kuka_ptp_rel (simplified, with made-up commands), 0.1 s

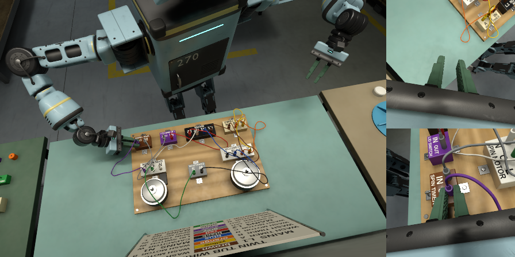R joints 88 109 -120 121 -41 43 -107, 208 -377 47, 22 74 -64, 96 -29 0, 12. L joints 70 88 -52 119 114 -69 138, 377 344 230, 21 -53 -82, -93 -36 -1, 23. Torso joints 502. Base. Camera 701 -305 916, -44 18 -88, 46 89 -5

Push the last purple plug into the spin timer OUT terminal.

R: PTP_REL {A1 -0.01, A2 0.05, A3 0.02, A4 0.05, A5 -0.02, A6 0.00, A7 0.00}
R: GRIP(0.4)
L: PTP_REL {A1 0.00, A2 0.06, A3 0.01, A4 0.04, A5 0.04, A6 0.02, A7 -0.02}
